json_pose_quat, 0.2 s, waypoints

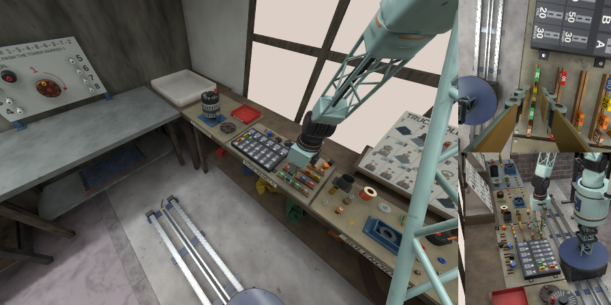R 563 364 31, 0 0 -100, 100 0 0, 22. Base. Camera 36 266 710, 47 48 -74, 71 -70 0
{"arm": {"position": [0.563, 0.364, 0.031], "rotation": [0.000, -0.709, -0.706, 0.001], "gripper": 0.022}, "base": [0.000, 0.000, 0.000]}

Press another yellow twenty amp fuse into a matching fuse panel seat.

{"arm": {"position": [0.563, 0.364, 0.028], "rotation": [0.000, -0.709, -0.705, 0.000], "gripper": 0.000}}
